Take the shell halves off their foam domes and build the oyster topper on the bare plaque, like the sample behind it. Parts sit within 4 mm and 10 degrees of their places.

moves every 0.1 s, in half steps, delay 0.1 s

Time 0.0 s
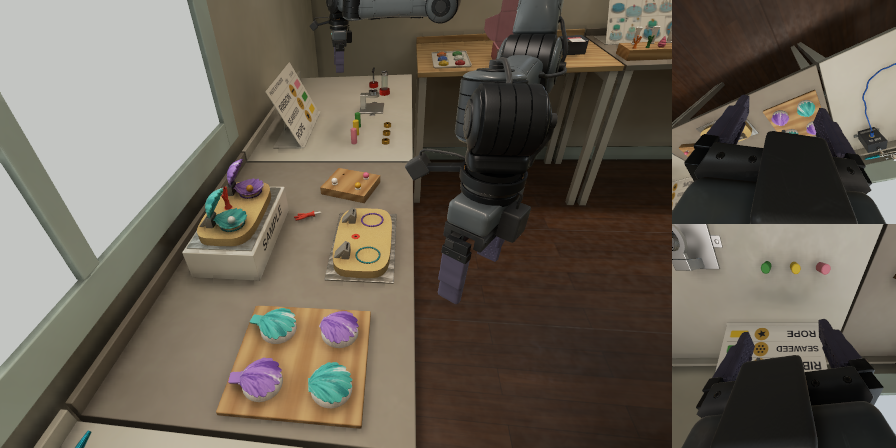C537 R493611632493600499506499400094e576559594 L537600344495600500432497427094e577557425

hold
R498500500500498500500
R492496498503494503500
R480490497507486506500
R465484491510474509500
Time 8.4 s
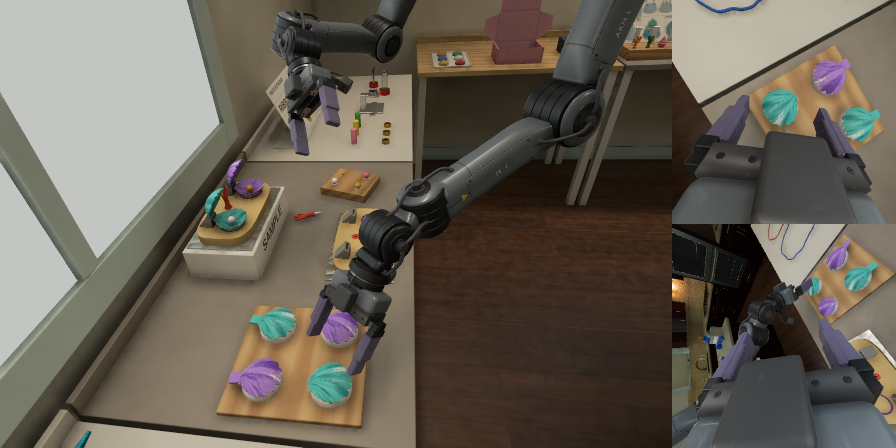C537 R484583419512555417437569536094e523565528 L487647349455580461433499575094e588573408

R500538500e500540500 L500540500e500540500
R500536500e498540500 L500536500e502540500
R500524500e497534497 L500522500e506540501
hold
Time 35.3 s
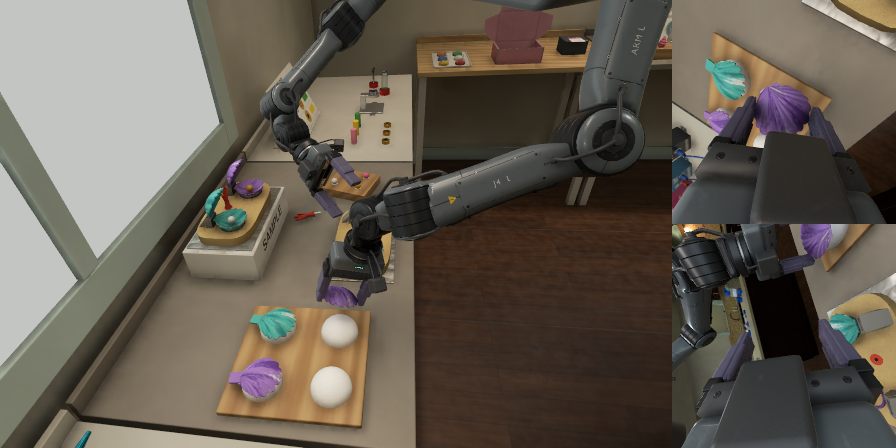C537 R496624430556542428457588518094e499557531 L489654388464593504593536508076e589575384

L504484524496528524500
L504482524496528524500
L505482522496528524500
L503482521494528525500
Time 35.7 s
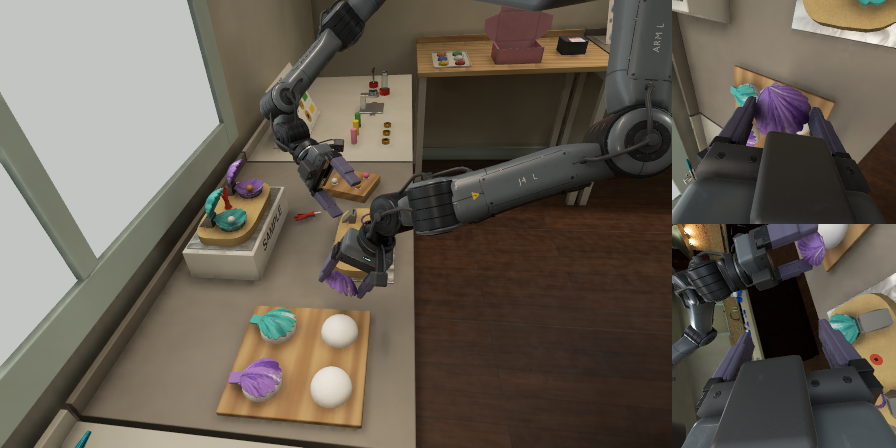C537 R496624430556542428457588518094e499557531 L490650393449586511585552487076e599574379

L504484524494526525500
L506484524491526527500
L505484522491524527500
L505484522491524527500
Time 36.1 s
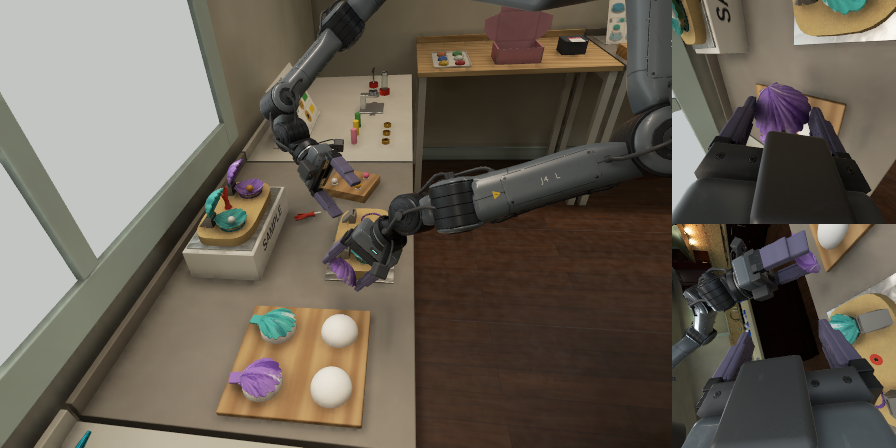C537 R496624430556542428457588518094e499557531 L491646398437575518568565467076e607573376

L505482522489524526500
L507482522489522528500
L506484524489522528500
L506484524487520528500
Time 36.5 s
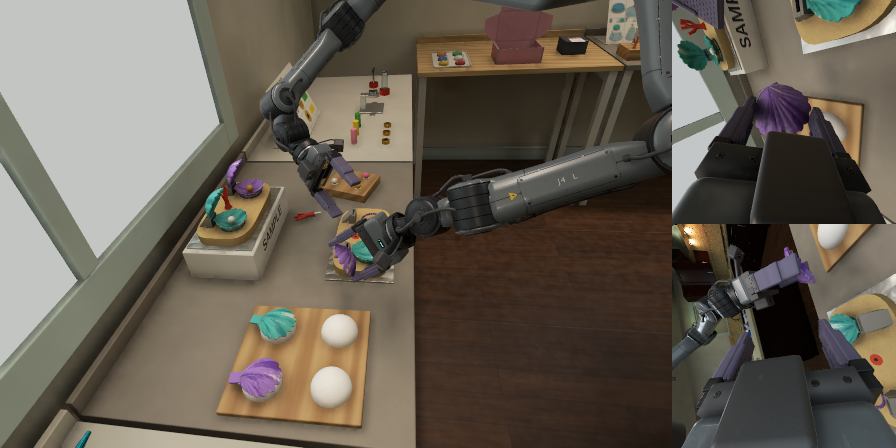C537 R496624430556542428457588518094e499557531 L493642403426563525546574451076e613572375

L505484520487518530500
L507486522487518530500
L507484522487516530500
L506484524487516530500
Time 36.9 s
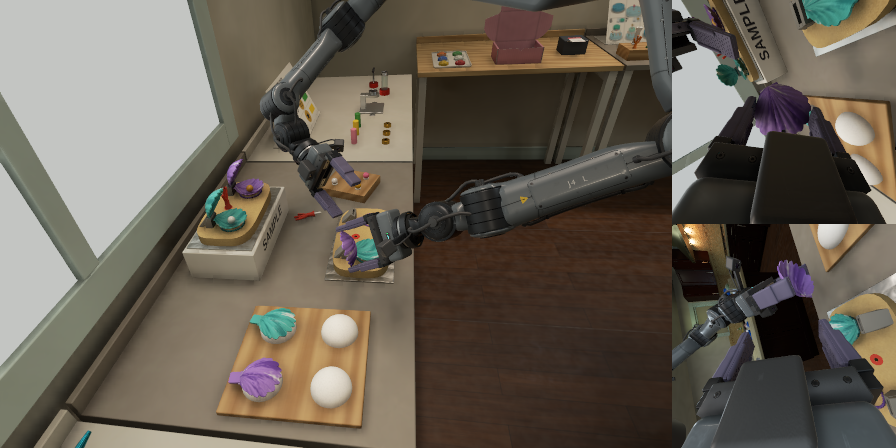C537 R496624430556542428457588518094e499557531 L494639408418548530521575438076e617571375

L507484522484516531500
L507484522484514531500
L507486522484512531500
L507486522484510531500
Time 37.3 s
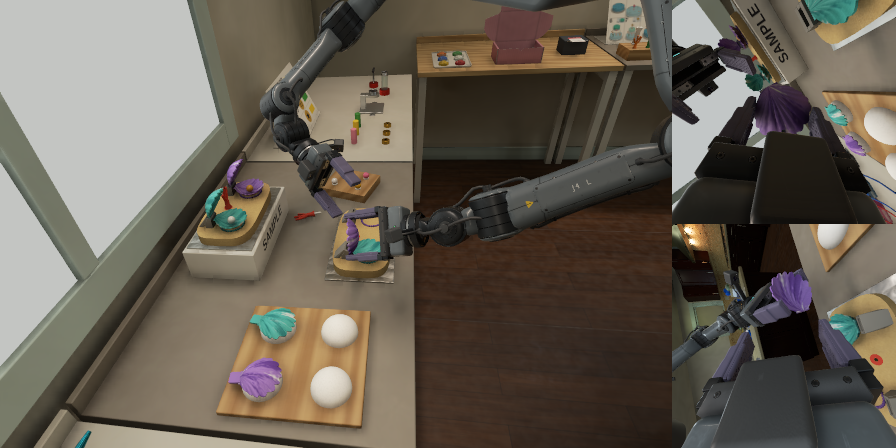C537 R496624430556542428457588518094e499557531 L495635413412532535496569428076e620572376

L507486522484510531500
L509486521484510533500
L509486521484508533500
L509486523484506533500
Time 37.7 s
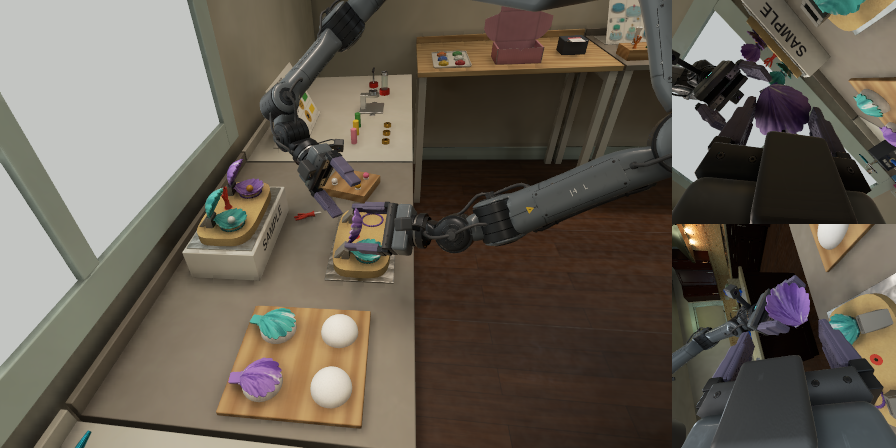C537 R496624430556542428457588518094e499557531 L497632418409514539475555421076e620573378

L509488523484504531500
L507490520484502531500
L508490518485502529500
L507492514488502522500
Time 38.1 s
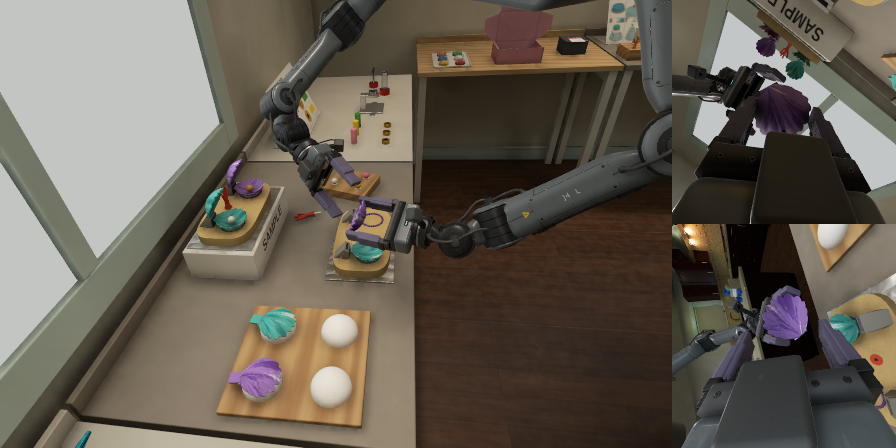C537 R496624430556542428457588518094e499557531 L499629423409497541461537416076e619576382

L504494507492502515500
L501498504
hold
hold
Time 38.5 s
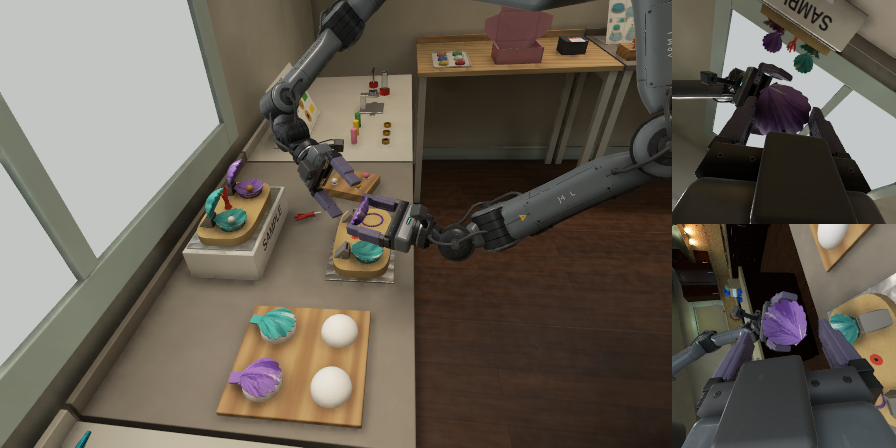C537 R496624430556542428457588518094e499557531 L500629424410491542457529414076e618577384

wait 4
R503502497
R508504492500502500500
R514508485502504500500
R517512482501506502500
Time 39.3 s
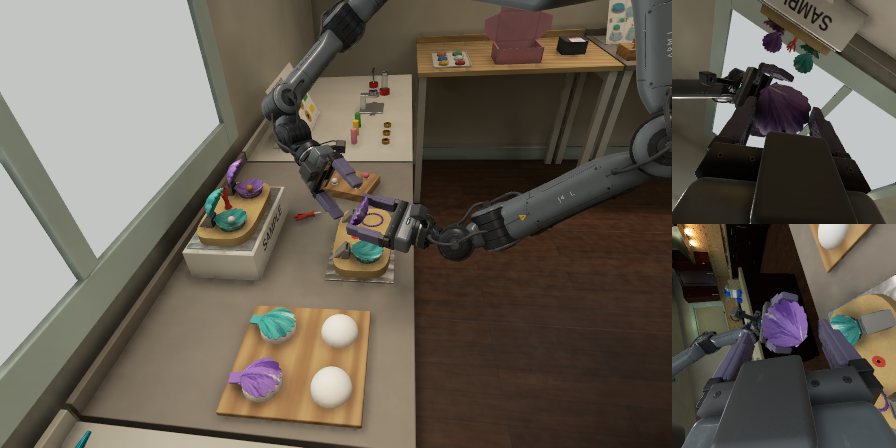C537 R497625429555542428457588519094e499558531 L500629424410491542457529414076e618577384

R520512478
R517514480500502500500
R514510479
R513510482500502500480
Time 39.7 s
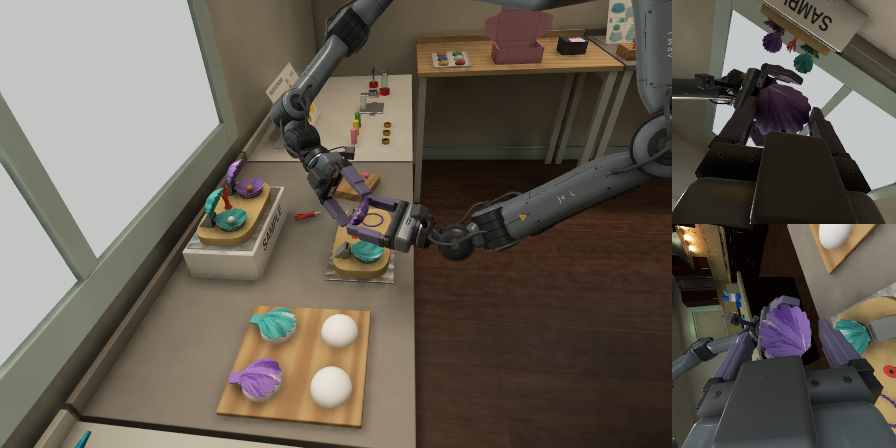C537 R501628424553543427457588520094e502561530 L500629424410491542457529414076e618577384

R509508490
R505504495
R501500496
R500500498
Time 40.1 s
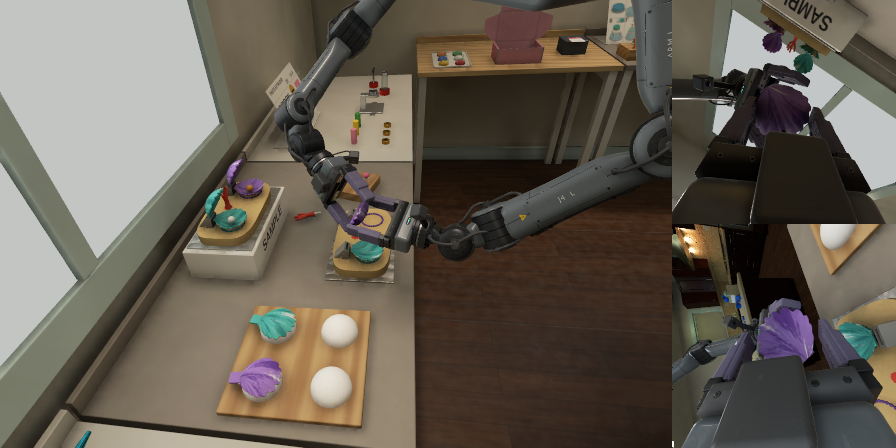C537 R502629422552543426457588521086e503562528 L500629424410491542457529414076e618577384

hold
hold
hold
hold
L500500500500500500512
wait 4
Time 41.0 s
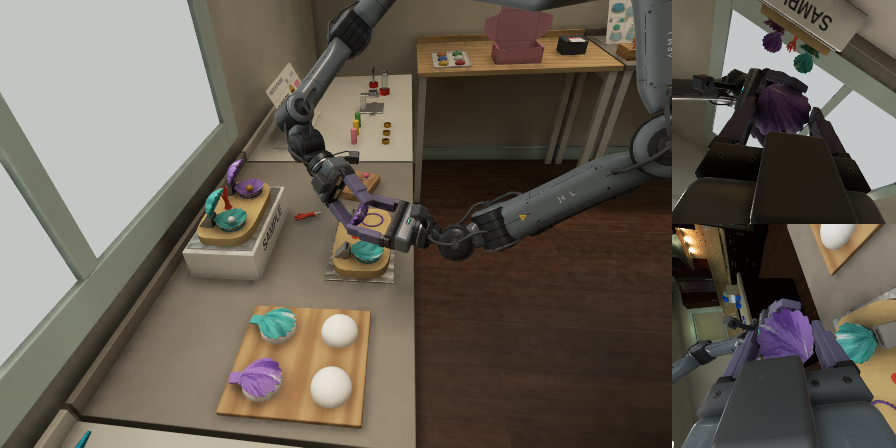C537 R502629422552543426457588521076e503562528 L500629424410491542457529414082e618577384

hold
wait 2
R496500501 L505500497
R493500502 L514500495
R488498507500498502500 L524502487
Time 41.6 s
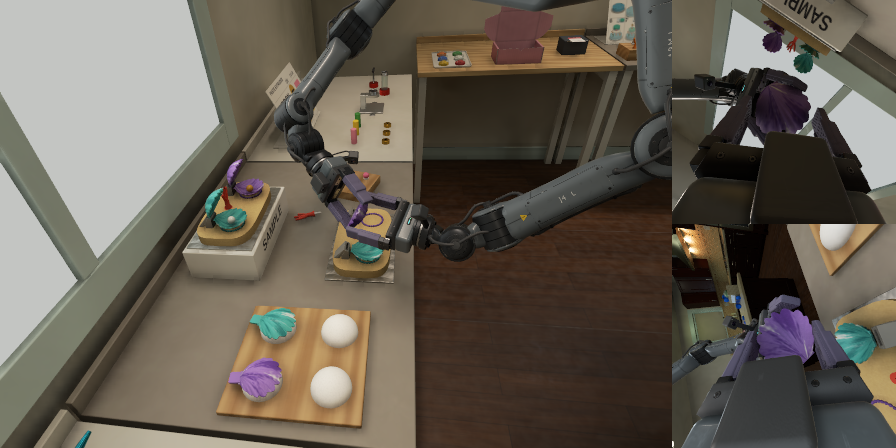C537 R502629422552543426457588521076e503562528 L501629424410491542457529414088e618577384

R485500513 L531502483499498498500
R483502527498496508500 L528498480494498492500
R486506542496490517500 L520494476489498485500
R489512555494486523500 L511488474485496478500
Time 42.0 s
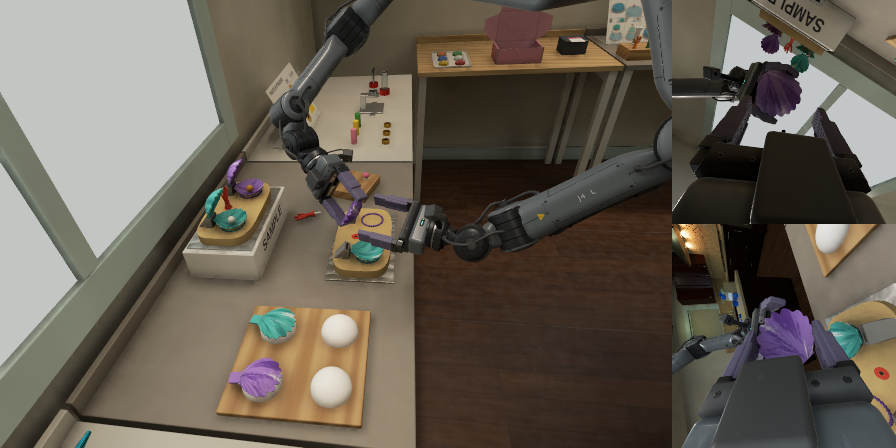C537 R499629427552545427452586518076e502560529 L507628420409497541459528413088e623575381

R494514558495482530500e485486554 L503484472482496473500
R498516559494480532500 L501484471480496470500
R499516555495480530500 L501484471480496470500
R503520554495480530500 L503484472480496470500e510458461
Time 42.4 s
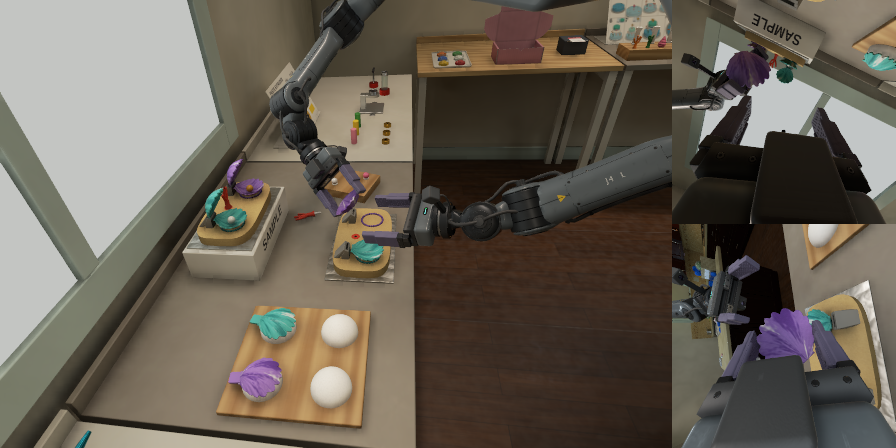C537 R497632440551553432432573506076e498558540 L507625414410521537468523408088e628565370

R505520548495480530500 L503486472480498470500
R507522547497478530500 L503486472480498470500
R506522543495476528500 L503486470480498470500
R508522541495476528500 L505488470480498470500
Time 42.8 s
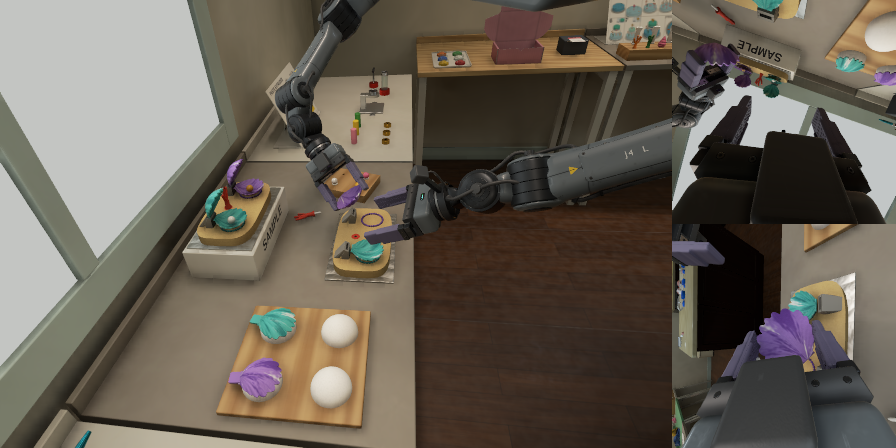C537 R498637450548562438417556491076e497555549 L508622408417546530474516405088e629556361

R511522540497476528500 L505488470481498469500
R512522536498476526500 L505490470481498469500
R513524530496474526500 L503490470480498470500
R516526529496474526500 L505490470482500471500
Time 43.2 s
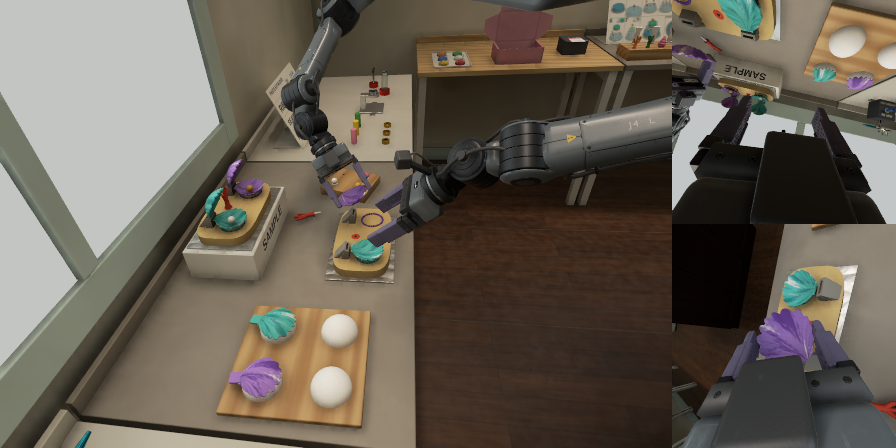C537 R501642459545570445411537474076e496553554 L510619401430568520479507403088e625549355

R518526527498474524500 L506490475484500471500
R519526525498472524500 L503494480489500479500
R518526521498472524500 L503496488493500488500
R522528518498472524500 L503500495496500493500
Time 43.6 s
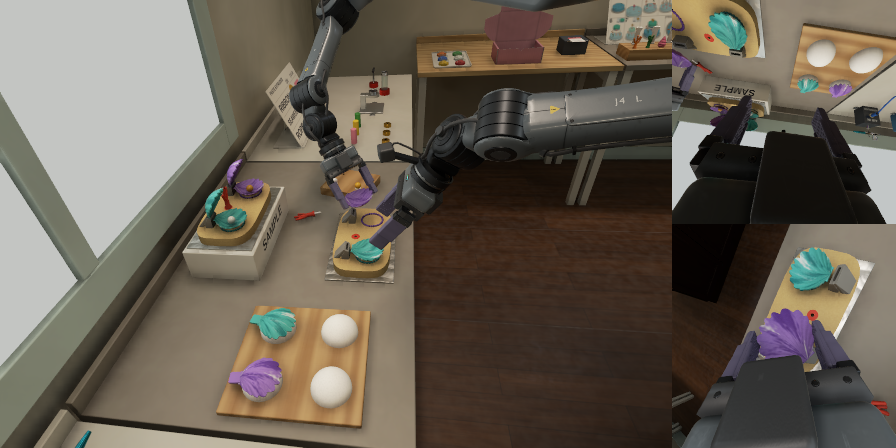C537 R504648465542577453413519454076e496552556 L510618396443581512480500402088e618547353

R525530514499470522500
R527530509499470520500
R524526504500474518500e496500483
R520520501499482514500e496498484
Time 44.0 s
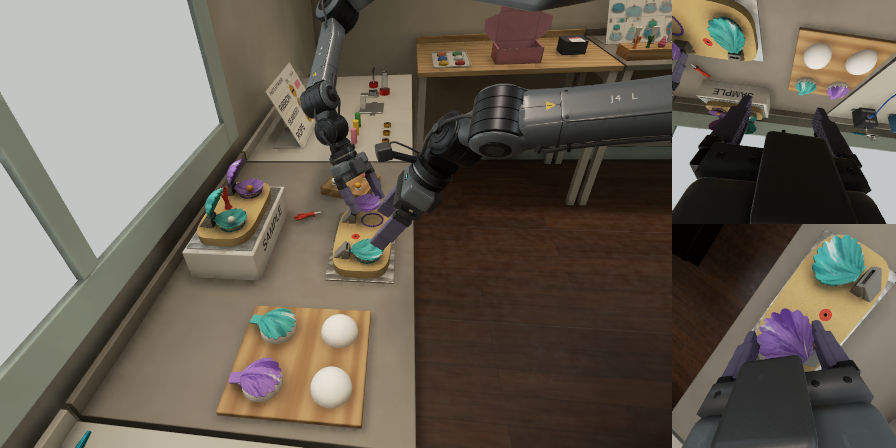C537 R510655467538584461424504435076e496552554 L511617395445583511480499402088e616547353

R513514499500488508500e499500489
R506506499501494504500
hold
hold
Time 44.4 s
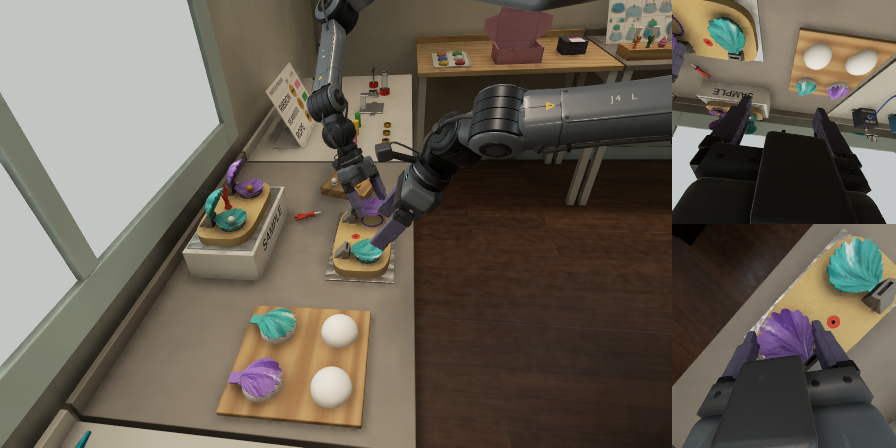C537 R513657467536586464429500429076e496553552 L511618395445583511480500402088e616547353

hold
R500500500
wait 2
R500504500
R500510500
R502518500498500500500
R502524500
